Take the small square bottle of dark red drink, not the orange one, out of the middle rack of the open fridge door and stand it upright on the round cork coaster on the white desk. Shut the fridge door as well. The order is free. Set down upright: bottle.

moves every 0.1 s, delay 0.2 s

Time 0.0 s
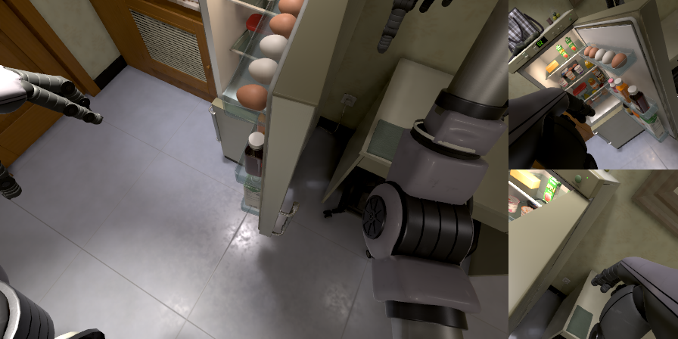C566 R554563342500600500549500587096t515488623i526605624m505606625r484606622l460602603e546575265 L439563285500600500451500413096t515512623i526395624m505394625r484394622l460398603e367563288 E529566

hold
E490493
E465478
E435458
E413445
E411443
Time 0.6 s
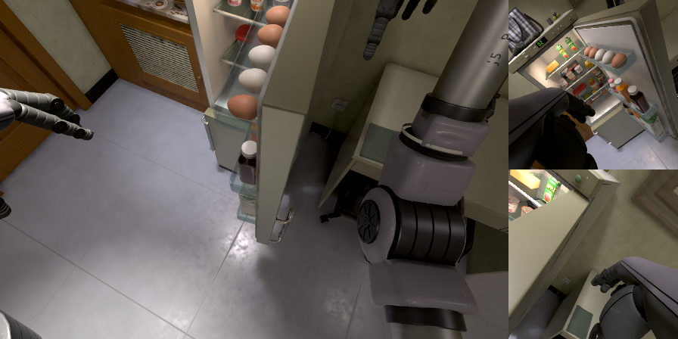C561 R541564346500600500539500592096t515488623i526605624m505606625r484606622l460602603e542576269 L433564277500600500462500408096t515512623i526395624m505394625r484394622l460398603e361564271 E522561

E431456
hold
hold
hold
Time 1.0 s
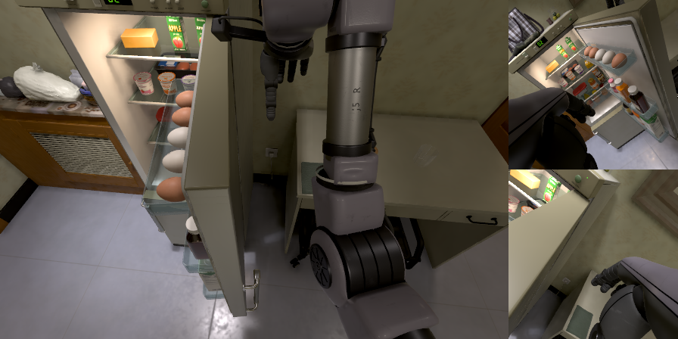C549 R503568350500600500508500600096t515488623i526605624m505606625r484606622l460602603e528580278 L423568250500600500493500400096t515512623i526395624m505394625r484394622l460398603e356568222 E504549

hold
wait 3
B498502497
B491507489
B482516477
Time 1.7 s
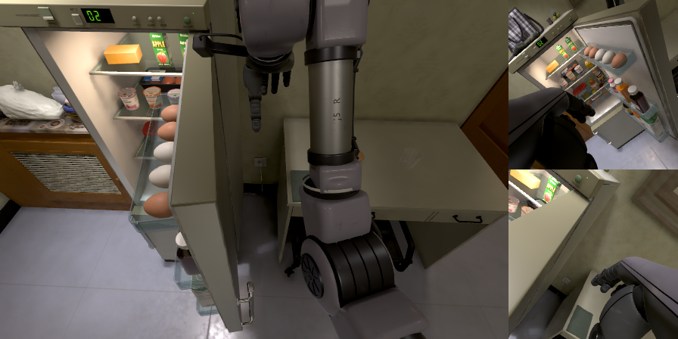C549 R500568350500600500506500600096t515488623i526605624m505606625r484606622l460602603e527580278 L422568249500600500495500400096t515512623i526395624m505394625r484394622l460398603e356568220 E503549

B473524465
B465532454
B459538446
B455543440
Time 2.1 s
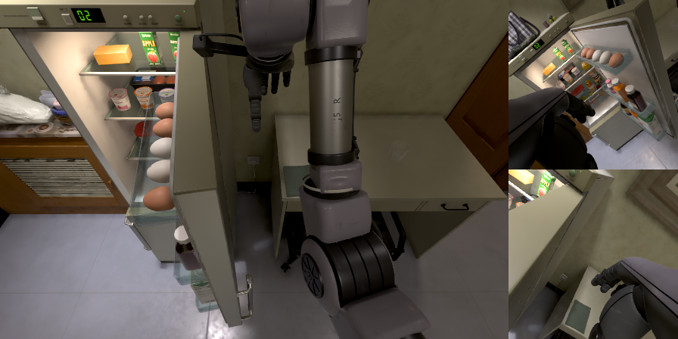C549 R500568350500600500506500600096t515488623i526605624m505606625r484606622l460602603e527580276 L422568249500600500495500400096t515512623i526395624m505394625r484394622l460398603e355568220 E503549

B454544437
B454544437
B455543439
B459539444
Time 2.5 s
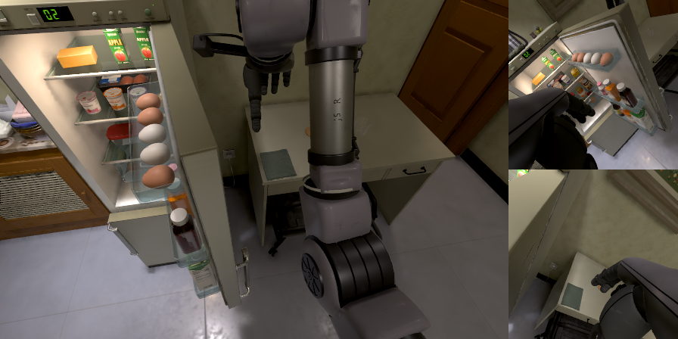C549 R500568350500600500506500600096t515488623i526605624m505606625r484606622l460602603e527580275 L422568249500600500495500400096t515512623i526395624m505394625r484394622l460398603e355568220 E503549

B465533452
B470527460
B478520471
B487511483
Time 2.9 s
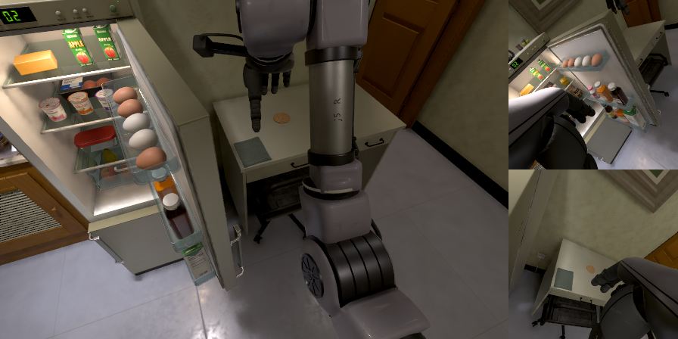C549 R500568350500600500506500600096t515488623i526605624m505606625r484606622l460602603e527580277 L422568249500600500495500400096t515512623i526395624m505394625r484394622l460398603e356568220 E503549

B494504494
B492503497
B482507494
B469513489
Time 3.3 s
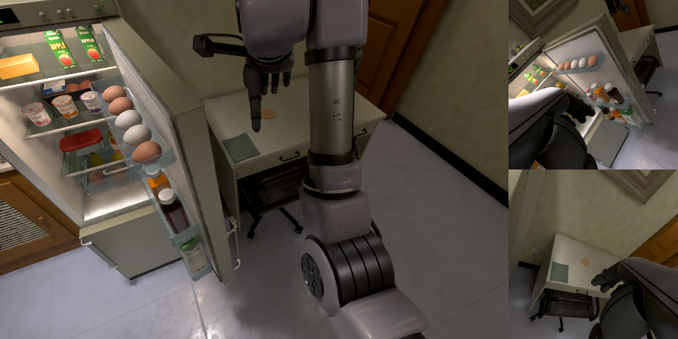C549 R500568350500600500506500600096t515488623i526605624m505606625r484606622l460602603e527580278 L422568249500600500495500400096t515512623i526395624m505394625r484394622l460398603e356568219 E503549

B457517485
B449521482
B444523480
B442524479
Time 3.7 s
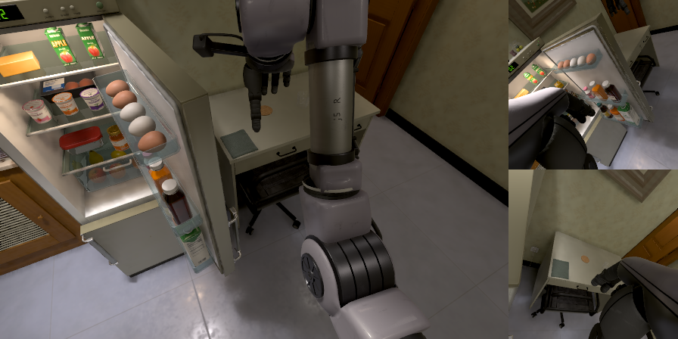C549 R500568350500600500506500600096t515488623i526605624m505606625r484606622l460602603e527580275 L422568249500600500495500400096t515512623i526395624m505394625r484394622l460398603e355568217 E503549

B440525478
B441525479
B446522481
B452520483
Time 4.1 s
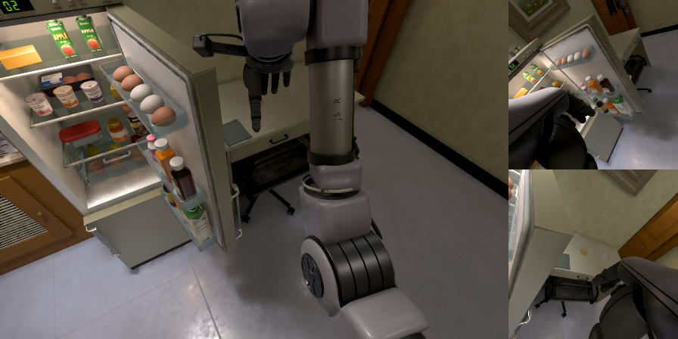C549 R500568350500600500506500600096t515488623i526605624m505606625r484606622l460602603e527580275 L422568249500600500495500400096t515512623i526395624m505394625r484394622l460398603e355568218 E503549

B459517485
B470512489
B482507493
hold
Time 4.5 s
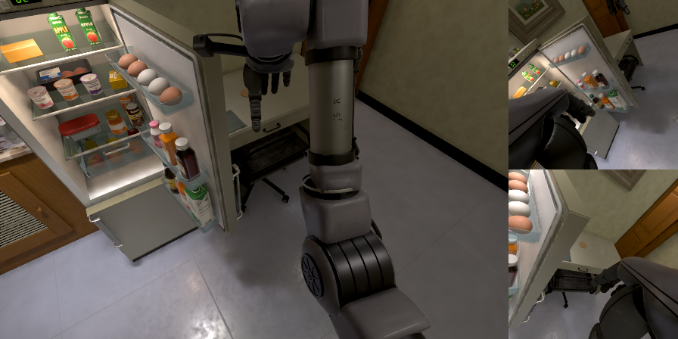C549 R500569350500600500506500600096t515488623i526605624m505606625r484606622l460602603e527580277 L422568249500600500495500400096t515512623i526395624m505394625r484394622l460398603e356568219 E503549

hold
hold
hold
hold
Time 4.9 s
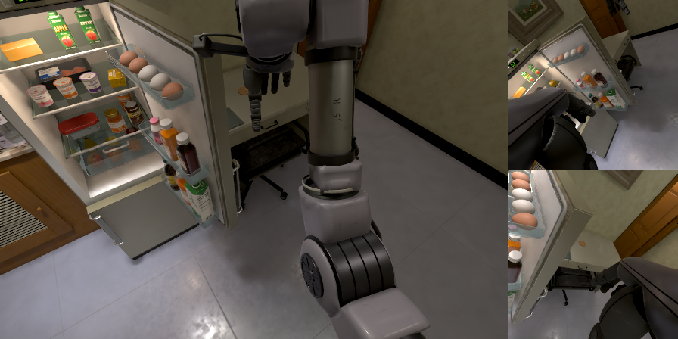C549 R500568350500600500506500600096t515488623i526605624m505606625r484606622l460602603e527580278 L422568249500600500495500400096t515512623i526395624m505394625r484394622l460398603e357568220 E503549

hold
hold
R501506507502501500500 L502498507501500498500t500497501i500503501m500503500r500503500l501502501
R501512514505502500500 L504496515502500495500t500496501i500505501m500505500r500505500l501503502
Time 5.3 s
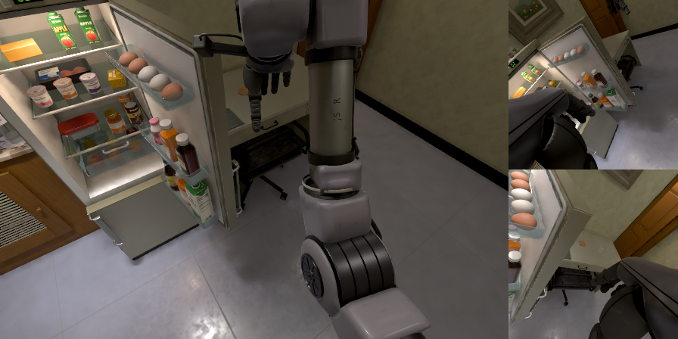C549 R500568350500600500506500600096t515488623i526605624m505606625r484606622l460602603e527580278 L422568249500600500495500400096t515512623i526395624m505394625r484394622l460398603e356568220 E503549

R503519522507503501500 L506494524503499492500t500495501m500505500r500505500e502506509
R505525528510505501500 L507493532504498489500t500496501i500504500m500505500r500505500e500504500
R508530530511507501500 L508494537504498488500t500495501m500501500l501503501e503511512
R508532530512508500500 L508495539504498488500t500499500i500500499r500501500l500499500e507517525
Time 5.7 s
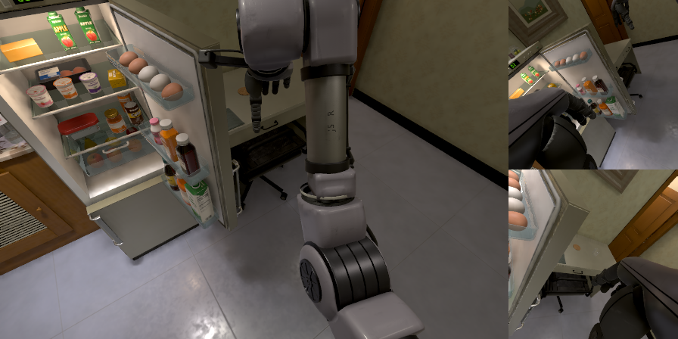C549 R502576360499599510510490599096t515488623i526605624m505606625r484606622l460602603e528586278 L425566259512599504496504400092t515507624i525400626m505399625r484400622l461401605e357570221 E503549

R512532531513509500500 L508497542504497488500t500498500i500501500m500501500r500501500l500501500e508518524
R515537530514511500500 L506499545504496488500t500492501i500505501m500504500l500501501e508519519
R518538527514512500500 L504502546504495488500t500500499i500501501m500502500e508520516
R520539525514513500500 L504505548504494488500t500502499i500499500l500502501
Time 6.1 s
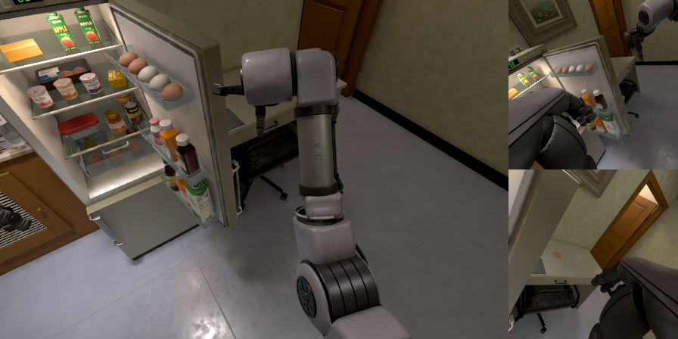C549 R507590373502596527524473593096t515488623i526605624m505606625r484606622l460602603e527597275 L428565277529595509501509400086t515503625i525403625m505401625r485402622l461403605e360578231 E503549

R522537521514513499500 L502508547503494489500l500501500
R523538518515513499500 L501512548503494489500t500502500
R523537514515512498500 L499515546503493490500
R525537511515511498500 L498517545503492490500l500499500
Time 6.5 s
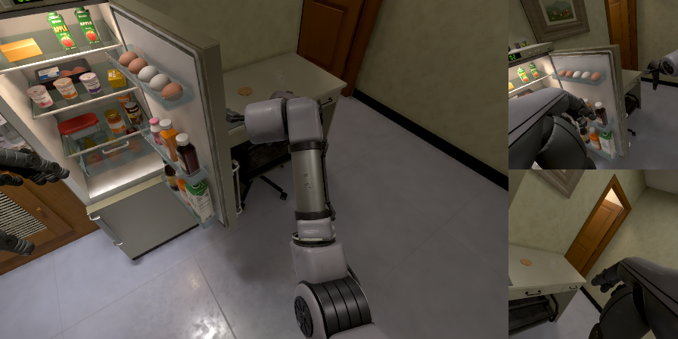C549 R516606383509589545540455580096t515488623i526605624m505606625r484606622l460602603e528609270 L430568298543589515511512401087t515505624i525402626m505402625r485402622l462404606e365588239 E503549

R526536507516509498500 L498519543502492491500
R527537504516508497500 L497522542502492491500
R527538501517507496500 L496525542502492492500
R527538498518505496500 L495526540502492492500
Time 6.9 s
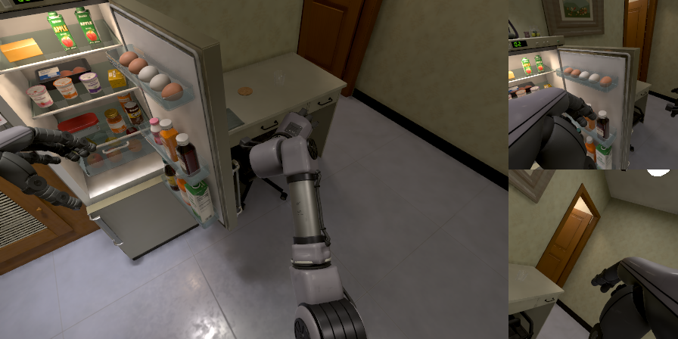C549 R528621388520576562548437561096t515488623i526605624m505606625r484606622l460602603e529619264 L429576317553581523524511403088t515505624i525402625m505402625r485402622l461403606e370599243 E503549

R527539493518502497500 L495527538501492492500
R528541489518499497500 L494529537501491493500
R528542485517495497500 L494531536502491493500
R529543481515491497500 L493532537502491493500
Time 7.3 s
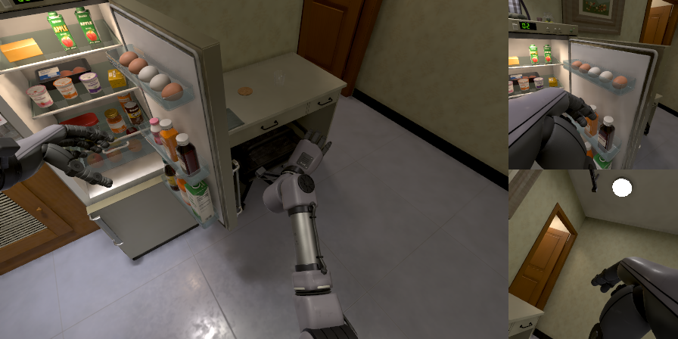C549 R540638386525556579546421541096t515488623i526606624m505606625r484606622l460602603e531630255 L427588334559575530536509407088t515505624i525402625m505402625r485402622l461403606e377609245 E503549

R530540478511489499500 L494532535501491494500
R531537476508488500500 L494533534501491494500
R533532474506486501500 L494534533502490493500
R536529471504486502500 L494535533502490493500
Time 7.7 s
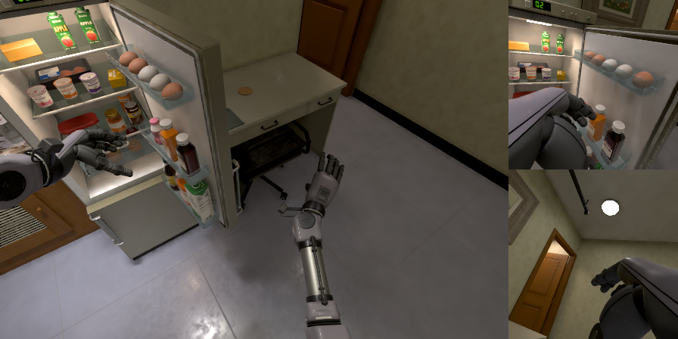C549 R552655377513541590538414533096t515488623i526606624m505606625r484606622l460602603e538641245 L425602350562568539548506412088t515505624i525402625m505402625r485402622l461403606e385619247 E503549

R539521470501486503500 L496534534502490493500
R541515470500486504500 L497533534503490493500
R541508471499486504500 L499531533504491493500
R537501472498486504500 L500527530504492494500
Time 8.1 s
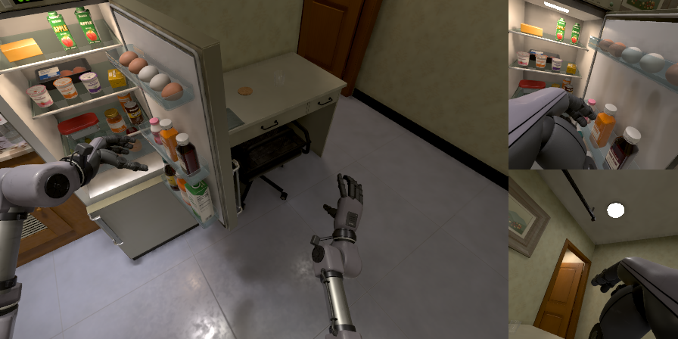C549 R568665364491539592534415540096t515488623i526606624m505606625r484606622l460602603e550649234 L423616365563560549560502420088t515505624i525402625m505402625r485402622l461403606e394626250 E503549

R530496477498488504500 L501521526503492495500
R522495483498491503500 L502515520503494495500
R512496490499494502500 L500509513502496497500
R504498496 L500503505
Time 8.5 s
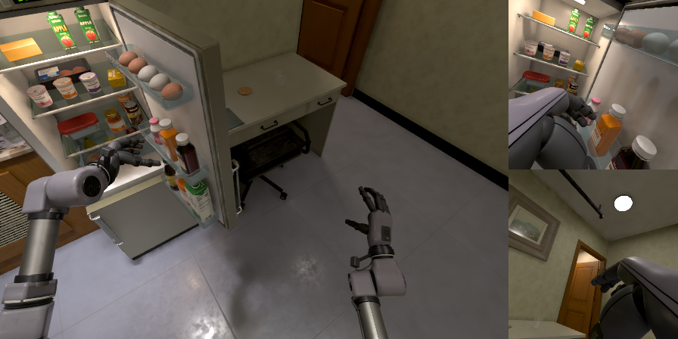C549 R581665354474542587530418549096t515488623i526606624m505606625r484606622l460602603e565651226 L423626376563553558568500426088t515505624i525402625m505402625r485402622l461403606e402629254 E503549

hold
hold
L500500500
hold
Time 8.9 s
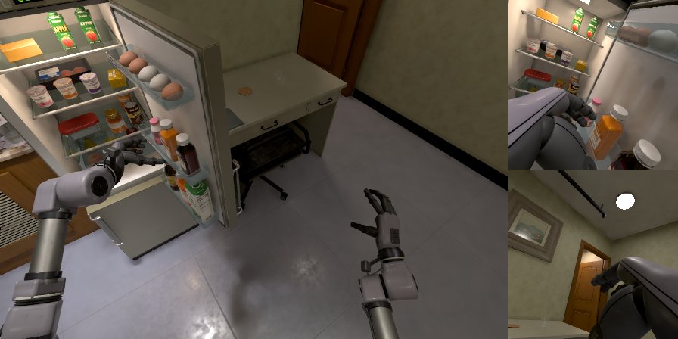C549 R582664353472542586530418549096t515488623i526606624m505606625r484606622l460602603e567651225 L423627377562552559569500428088t515505624i525402625m505402625r485402622l461403606e403629254 E503549

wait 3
L505504505t500498500i500502500m500502500r500502500l500502501
L510508510t500495500i500505500m500505500r500505500l501504502
L516511514
L519514517t500496500i500502500m500501500
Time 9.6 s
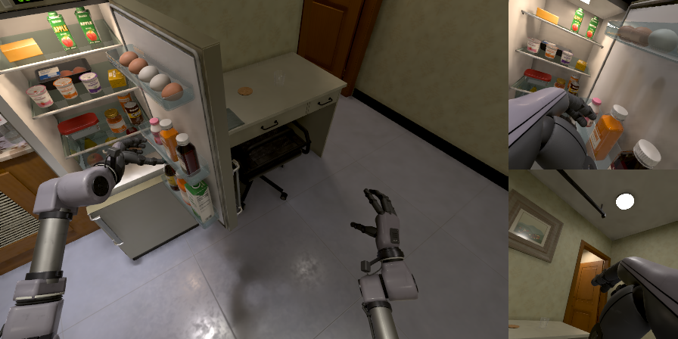C549 R582664353472541586530418549096t515488623i526606624m505606625r484606622l460602603e567651225 L425628379562552559569500428085t515503624i525403626m505403625r485403622l462404607e406629256 E503549

L522516519t500487501i500506501m500504500
L522516520t500499500i500501500m500501500
L521516519t500502500
L519516518
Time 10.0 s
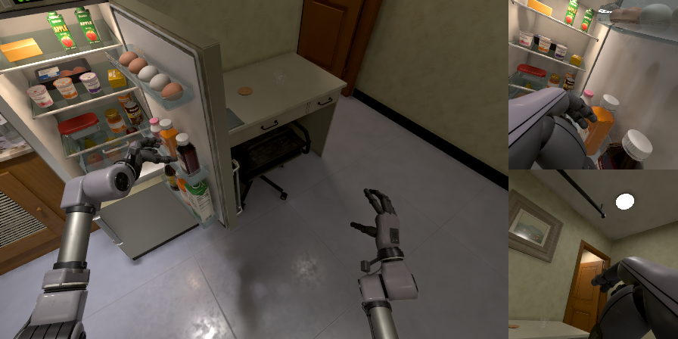C549 R582664353472541587530418549096t515488623i526606624m505606625r484606622l460602603e567651225 L433634386562552559569500427070t515494625i524409626m505408625r485407622l462407608e415628262 E503549

L516512514500499499500
L511508510
L506505505
hold
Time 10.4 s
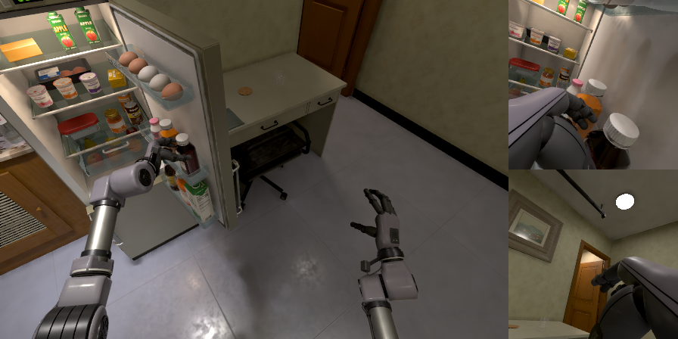C549 R582664353472541587530418549096t515488623i526606624m505606625r484606622l460602603e567651225 L441640393562551559569500428076t515498625i525408626m505407625r485407622l462407608e422625267 E503549

L500500500
hold
hold
hold
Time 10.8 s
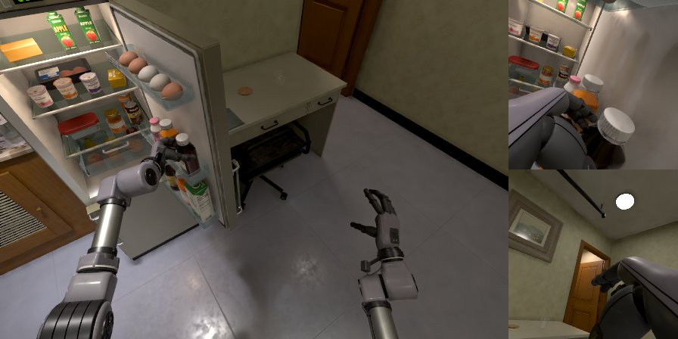C549 R582664353472542586530418549096t515488623i526606624m505606625r484606622l460602603e567651225 L442641394562551559569500428076t515499625i525408626m505407625r485407622l462407608e423625267 E503549

Lt500498500i500503500m500504500r500504500l501503501
Lt500497500i500504500m500505500r500505500l501504501
Li500504500m500505500r500505500l501503501
Lt500497500i500504500m500505500r500505500l501504501
Lt500497500i500505500m500505500r500505500l501507501
Lt500497500i500505500m500505500r500505500l501506500
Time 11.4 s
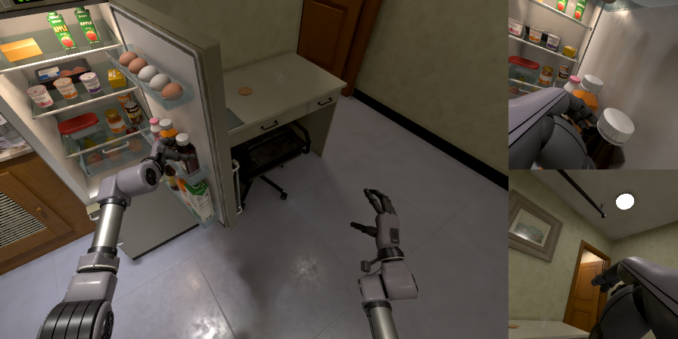C549 R582664353472542586530418549096t515488623i526606624m505606625r484606622l460602603e567651225 L442641394562551559569500428069t515496625i524412626m505412625r486412622l463411609e423625267 E503549

Lt500497500i500505500m500505500r500505500
Lt500497500i500505500m500505500r500505500l501503500
Lt500497500i500505500m500505500r500505500l501505500
Lt500497500i500505500m500505500r500505500l501505500
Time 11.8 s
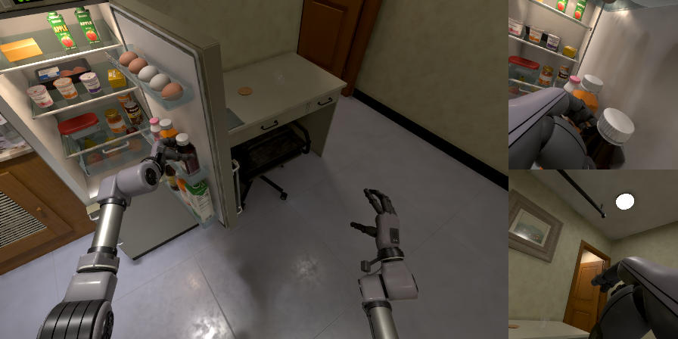C549 R582664353472542586530418549096t515488623i526606624m505606625r484606622l460602603e567651225 L442641394562551559569500428059t515493625i524418625m505419625r486418622l465418609e423625267 E503549

Lt500501500i500505500m500505500r500505500l501504500
Li500505500m500505500r500505500l501505500
Li500505500m500500499r500505500
Li499505500m500499500r500505500l501504500
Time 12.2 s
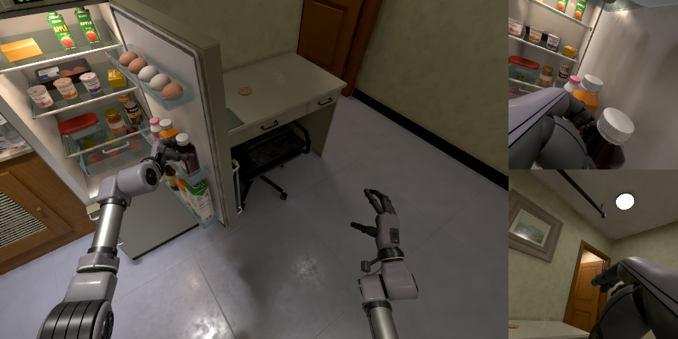C549 R582664353472542586530418549096t515488623i526606624m505606625r484606622l460602603e567651225 L442641394562551559569500428053t515492625i523424626m505424626r487424622l466424609e423625267 E503549

R500500500 Lt500494500i500503500m500502500r500501500l501504500
Lt501480498i499508498m500506499r500502499
Lt502468495i499514496m500509498r500504499
Lt502465494i499516496m500509498
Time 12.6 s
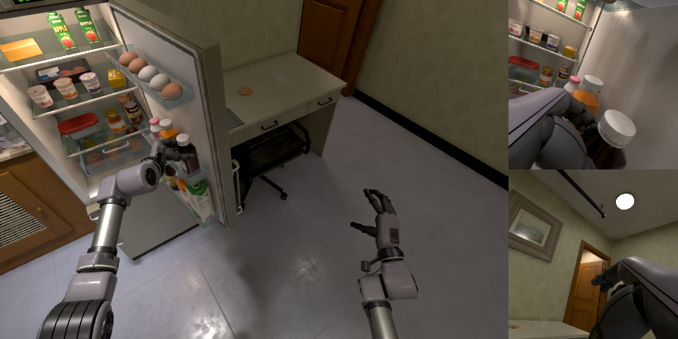C549 R582664353472542586530418549096t515488623i526606624m505606625r484606622l460602603e567651225 L442641394562551559569500428052t515493625i523427626m505426625r487427622l467429609e423625267 E503549

R504499497500498500500 L500497500t502464493i498519495m500512497l500501500
R511499492499496499500 L499493500l501503500
R521498484498493499500 L500486500
R529496477497489498500 L500478500
